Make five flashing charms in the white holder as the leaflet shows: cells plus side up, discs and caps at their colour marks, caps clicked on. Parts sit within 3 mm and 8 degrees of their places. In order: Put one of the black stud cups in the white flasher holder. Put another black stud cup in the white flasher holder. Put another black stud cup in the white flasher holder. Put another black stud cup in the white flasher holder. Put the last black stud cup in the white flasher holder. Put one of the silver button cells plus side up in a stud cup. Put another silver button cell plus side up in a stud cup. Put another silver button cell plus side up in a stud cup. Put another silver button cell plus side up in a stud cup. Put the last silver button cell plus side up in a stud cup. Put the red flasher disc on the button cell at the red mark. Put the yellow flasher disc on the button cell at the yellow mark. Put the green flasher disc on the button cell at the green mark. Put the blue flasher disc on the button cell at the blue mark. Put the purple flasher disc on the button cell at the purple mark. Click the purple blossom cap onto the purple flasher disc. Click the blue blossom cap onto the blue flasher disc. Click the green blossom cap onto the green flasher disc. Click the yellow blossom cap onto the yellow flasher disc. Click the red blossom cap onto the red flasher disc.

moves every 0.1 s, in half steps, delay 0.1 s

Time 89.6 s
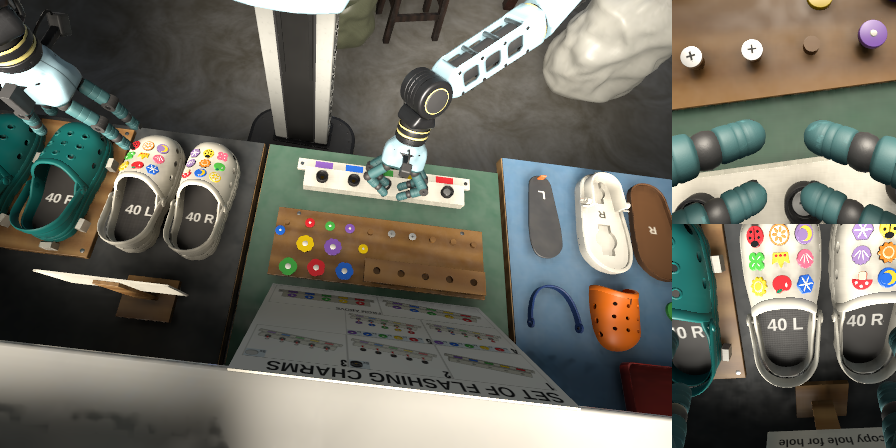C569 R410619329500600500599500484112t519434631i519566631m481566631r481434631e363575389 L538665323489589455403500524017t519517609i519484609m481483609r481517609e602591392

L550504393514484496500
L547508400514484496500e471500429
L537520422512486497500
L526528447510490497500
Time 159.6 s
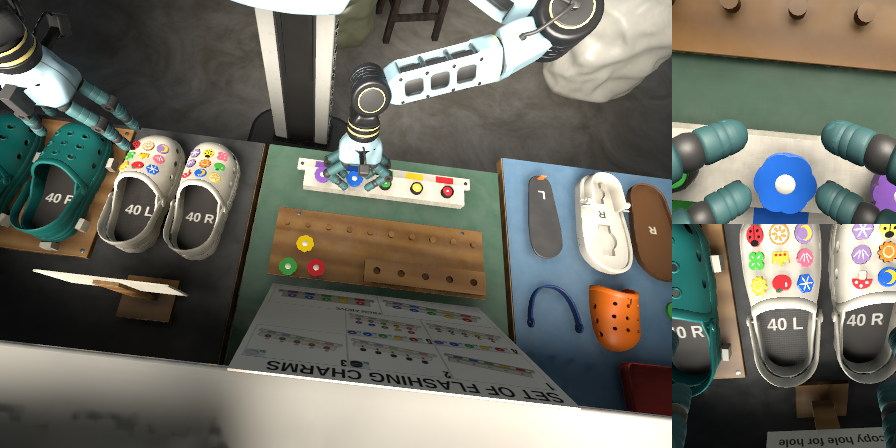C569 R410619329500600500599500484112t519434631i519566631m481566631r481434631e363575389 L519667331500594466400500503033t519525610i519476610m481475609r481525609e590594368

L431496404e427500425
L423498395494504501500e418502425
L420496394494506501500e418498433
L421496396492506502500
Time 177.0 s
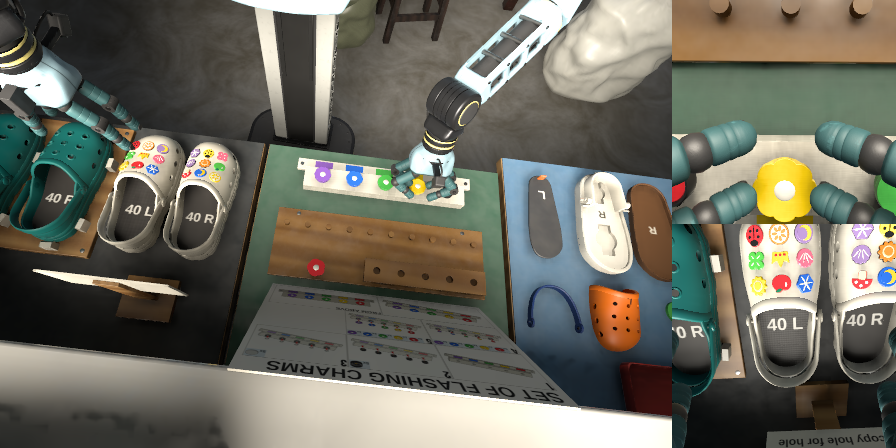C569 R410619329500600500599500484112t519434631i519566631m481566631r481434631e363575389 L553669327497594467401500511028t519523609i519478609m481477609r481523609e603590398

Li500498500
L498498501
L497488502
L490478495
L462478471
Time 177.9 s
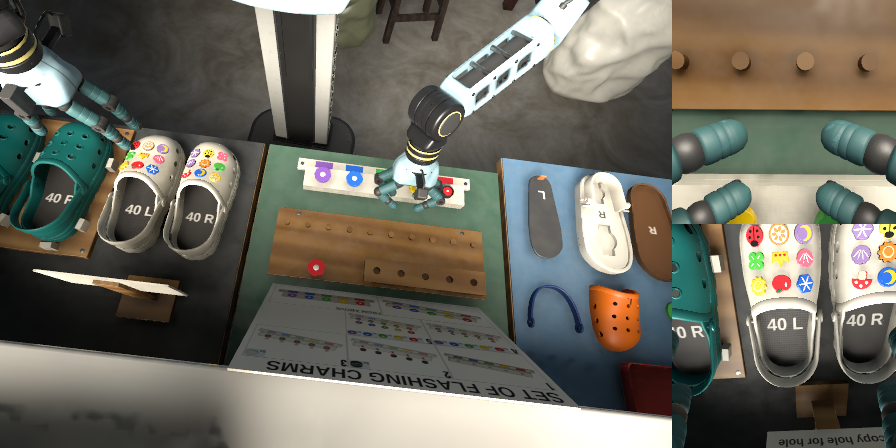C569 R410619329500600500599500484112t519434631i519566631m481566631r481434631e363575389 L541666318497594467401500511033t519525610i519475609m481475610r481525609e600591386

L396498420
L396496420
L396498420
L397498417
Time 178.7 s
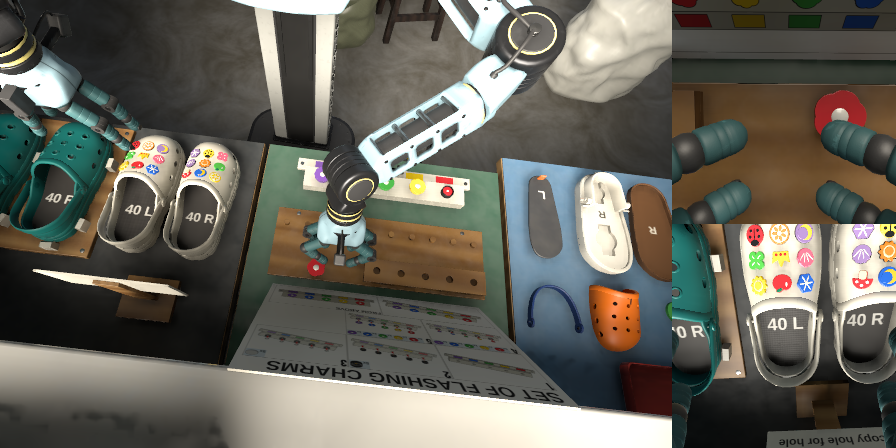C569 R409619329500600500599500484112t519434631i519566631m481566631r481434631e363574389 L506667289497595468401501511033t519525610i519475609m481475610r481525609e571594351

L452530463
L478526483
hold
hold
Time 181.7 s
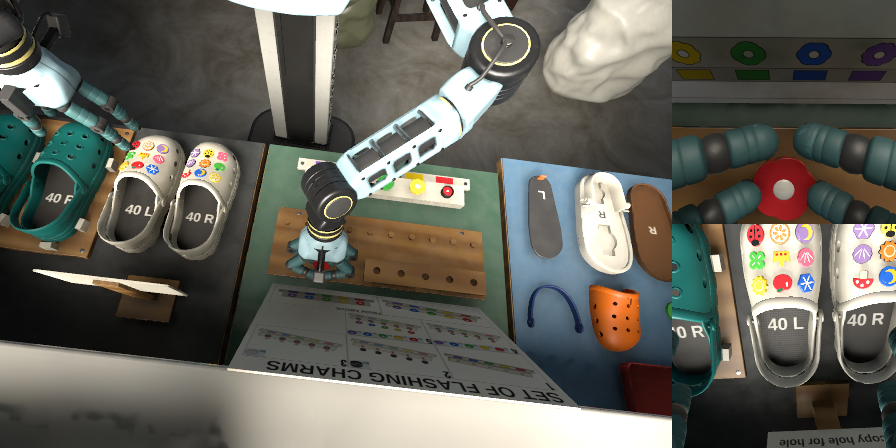C569 R409619329500600500599500484112t519434631i519566631m481566631r481434631e363575389 L502667285497594466401500511006t519512606i519490605m481480610r481520610e564594347

L602494562
L604500564
L604500564
L604500564
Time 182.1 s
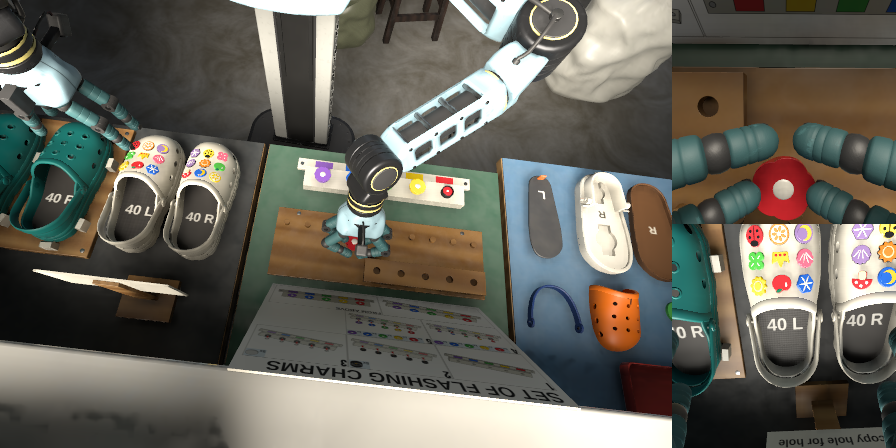C569 R410619329500600500599500484112t519434631i519566631m481566631r481434631e363575389 L519664295496594466401500511006t519512606i519490605m481480610r481520610e581592357

L604500564
L604500564
L604500564
L604500564
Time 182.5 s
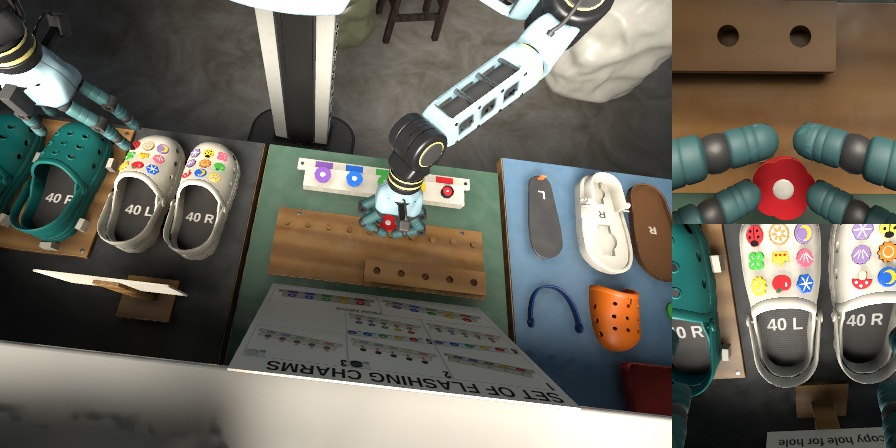C569 R410619329500600500599500484112t519434631i519566631m481566631r481434631e363575389 L534664304496594466401500511006t519512606i519490605m481480610r481520610e594591373

L602500565
L602500565
L602500565
L600502562
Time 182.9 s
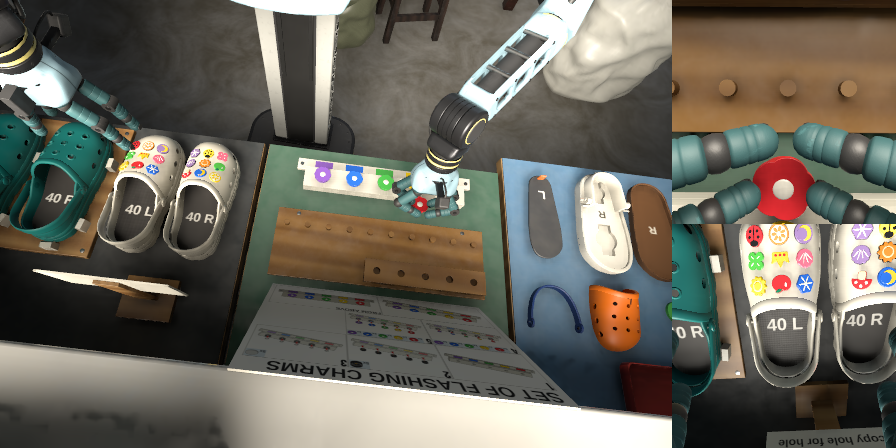C569 R410619329500600500599500484112t519434631i519566631m481566631r481434631e363575389 L551664314496594466401500511006t519512606i519490605m481480610r481520610e602590392

L582508551
L558514538
L531514521
hold
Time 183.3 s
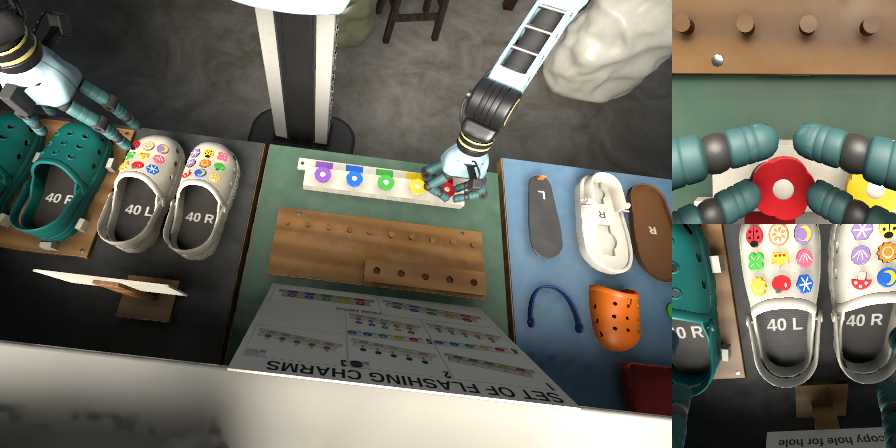C569 R410619329500600500599500484112t519434631i519566631m481566631r481434631e363575389 L567665324496594466401500511006t519512606i519490605m481480610r481520610e604588407

hold
hold
hold
L499500503
L498504504
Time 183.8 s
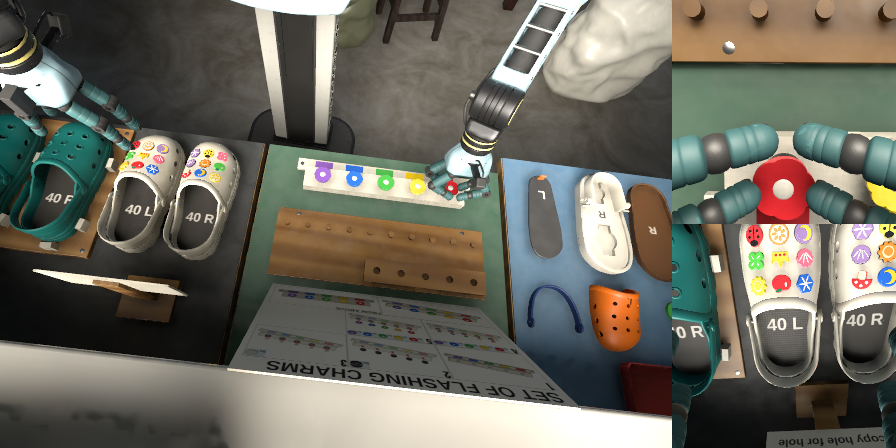C569 R410619329500600500599500484112t519434631i519566631m481566631r481434631e363575389 L570667326497594467401500511006t519512606i519490605m481480610r481520610e604588408

L498510504
L499516503
L499520503
L501524502
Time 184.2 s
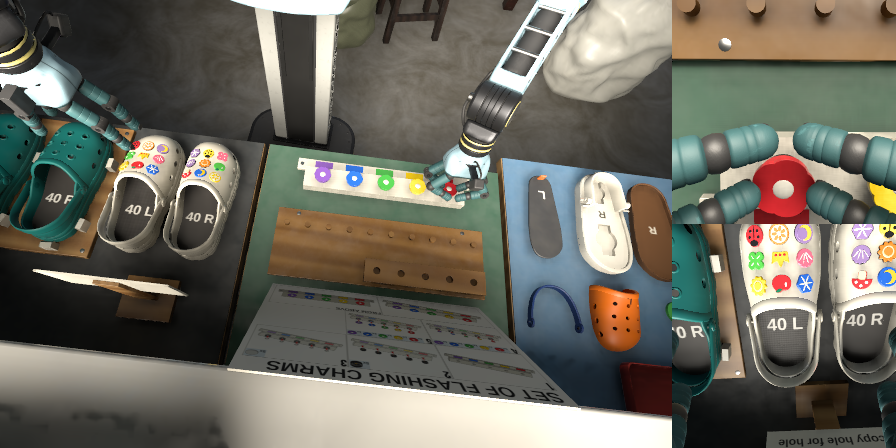C569 R410619329500600500599500484112t519434631i519566631m481566631r481434631e363575389 L570669326496594467401500511006t519512606i519490605m481480610r481520610e604588408

L500520504
hold
L500508504r500491496
L502502503e499506505
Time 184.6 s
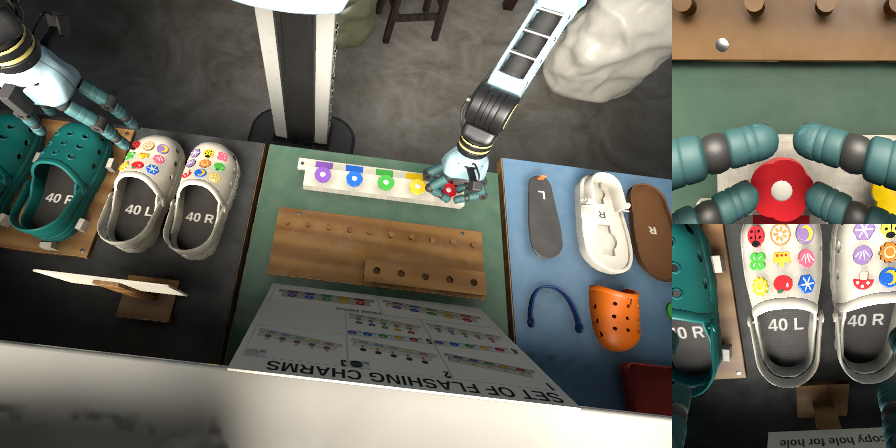C569 R409619329500600500599500484112t519434631i519566631m481566631r481434631e363575389 L570669326497594467401501511006t519512606i519490605m481479609r481519609e604588407

L502500503e497508507
hold
hold
hold
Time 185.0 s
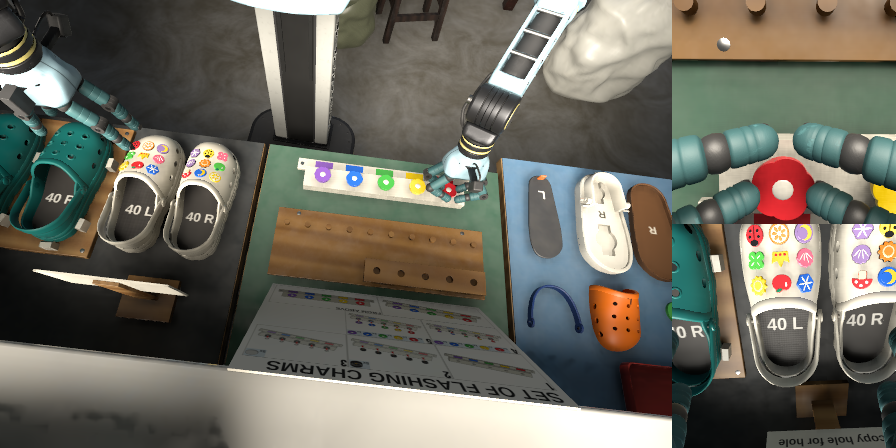C569 R410619329500600500599500484112t519434631i519566631m481566631r481434631e363575389 L570669326497594467401500511006t519512606i519490605m481480610r481520609e604589407

hold
L499498503
L499496503t500503501i500497502m500506497r500494497
L499494503t500509502i500491503m500500498r500500498
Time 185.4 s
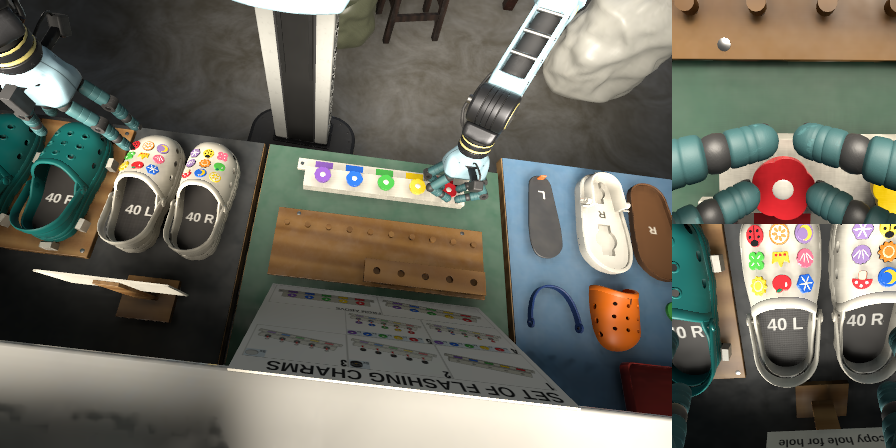C569 R410619329500600500599500484112t519434631i519566631m481566631r481434631e363575389 L570669326497594467401500511006t519512606i519490605m481480610r481520609e604589408

Lt500512503i500487504m500496500r500505500
L499496503t500510502i500488503m500495500r500506500
hold
Lm500498500r500502500
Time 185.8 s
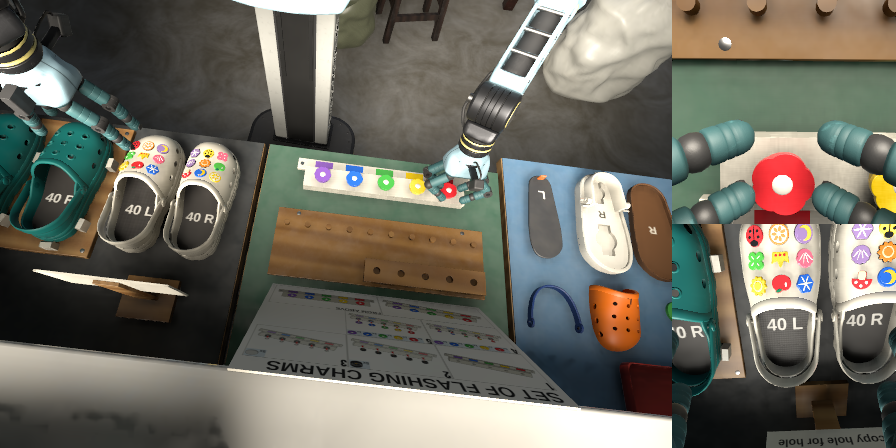C569 R410619329500600500599500484112t519434631i519566631m481566631r481434631e363575389 L570669326497594467401500511030t519524609i519477609m481476609r481524609e604589408

L499496503t500503502i500496502m500497502r500503502
L499480503t500513511i500486511m500487511r500513511
L500458500i500487510m500487510
L498428492
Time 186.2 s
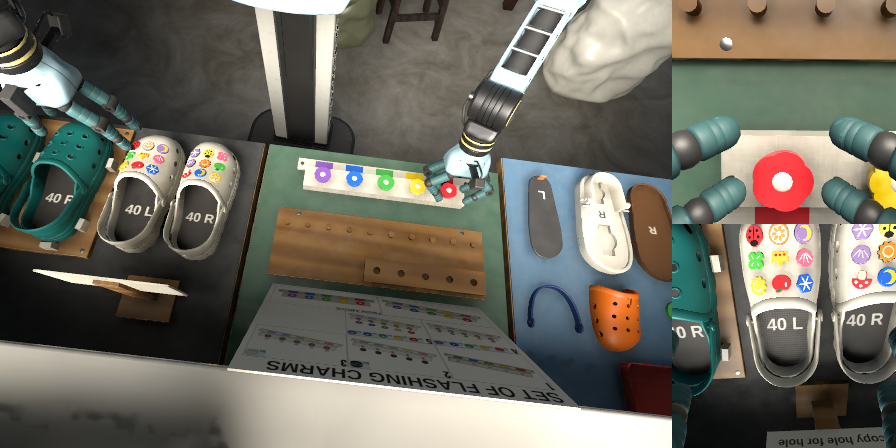C569 R410619329500600500599500484112t519434631i519566631m481566631r481434631e363575389 L570667326497594467401500511048t519533616i519468616m481469616r481531615e604589409

L497404483
L494390471
L494386459
L492392451
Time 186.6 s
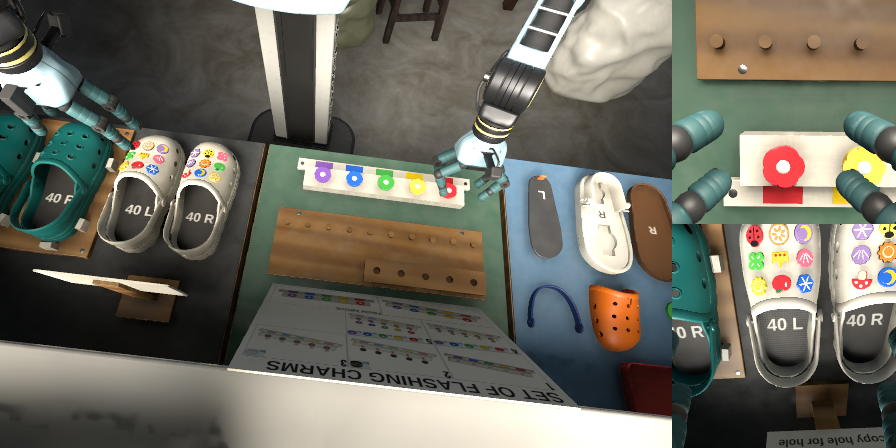C569 R410619329500600500599500484112t519434631i519566631m481566631r481434631e363575389 L570651323497594466401500511059t519538620i519462620m481462620r481538620e604589410

L493402449
L493422453
L495442464
L497464479
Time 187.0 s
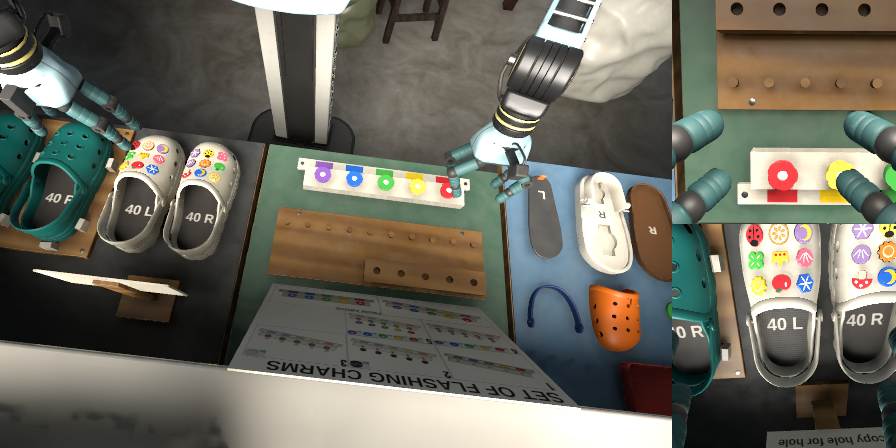C569 R410619329500600500599500484112t519434631i519566631m481566631r481434631e363575389 L569636314496594467401500511059t519538620i519462620m481462620r481538620e604588402

hold
hold
hold
hold
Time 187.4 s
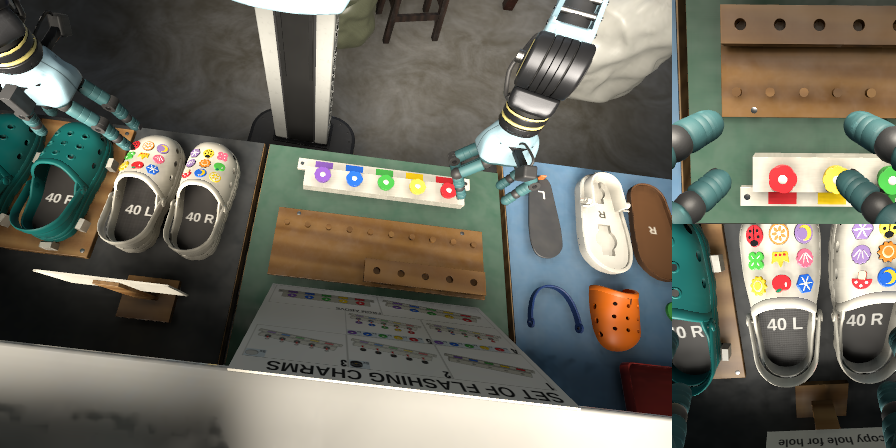C569 R410619329500600500599500484112t519434631i519566631m481566631r481434631e363575389 L568632312496594467401500511059t519538620i519462620m481462620r481538620e603587399

hold
hold
hold
hold
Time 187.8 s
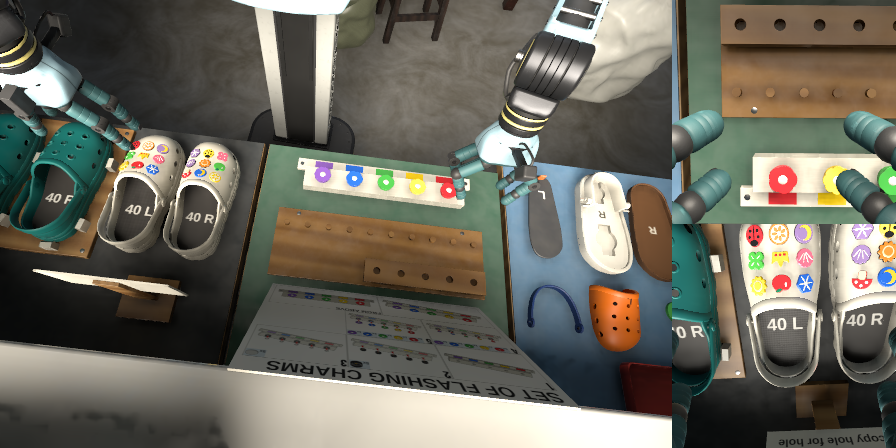C569 R410619329500600500599500484112t519434631i519566631m481566631r481434631e363575389 L568632312497594467401500511059t519538620i519462620m481462620r481538620e603587399

hold
hold
hold
hold
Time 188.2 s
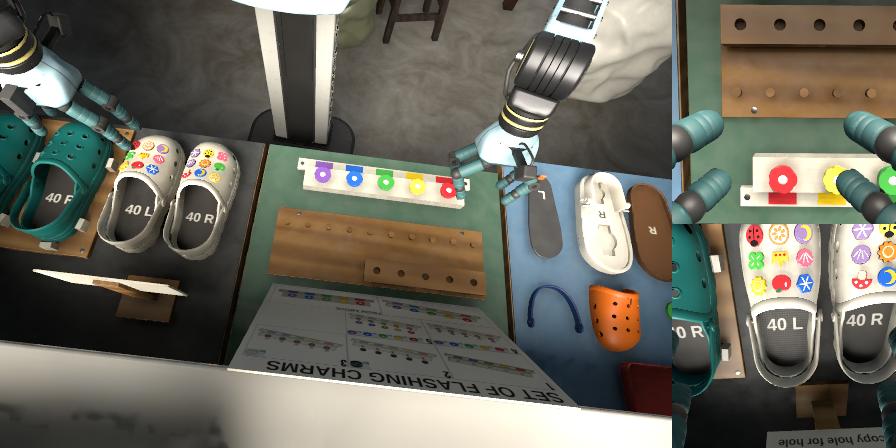C569 R410619329500600500599500484112t519434631i519566631m481566631r481434631e363575389 L568633312497594467401500511059t519538620i519462620m481462620r481538620e603587399

done
